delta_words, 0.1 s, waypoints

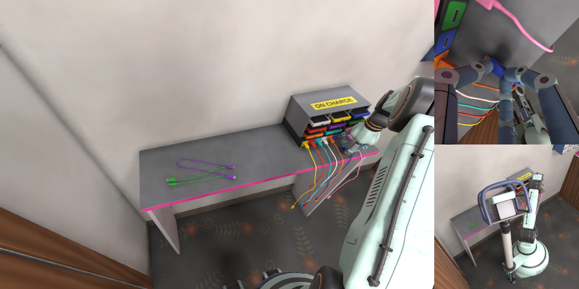R 556 648 513, -3 100 6, 34 7 -94, 11, tips 0 -29 147, 5 2 144, -6 2 145. Base. Head -15 50. Camera 1524, 0 77 64, 100 0 0

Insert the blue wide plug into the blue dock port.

R right 2 down 7 near 6 tipaway 10 tipleft 3 open 2t500500501i488498494m517496489 B500500500 E498500
